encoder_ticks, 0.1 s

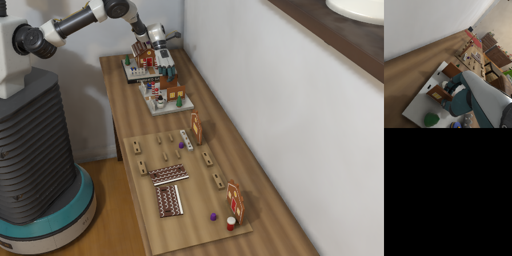R joints -34 136 95 106 -73 153, 435 -563 75, -1 -2 -100, -68 -74 2, 13, tips 15 33 124, 23 60 124, 7 62 125, -10 41 58, -22 40 54. Torso joints 185. Base. Camera -964 -1238 955, 74 29 -60, 39 -92 3
1663,3591,3129,3249,1221,3791,13,15,33,124,23,60,124,7,62,125,-10,41,58,-22,40,54,185,0,0,2048

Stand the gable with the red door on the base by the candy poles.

1673,3588,3132,3248,1213,3789,19,15,30,124,23,63,125,7,64,125,-10,40,62,-21,40,58,185,0,0,2048
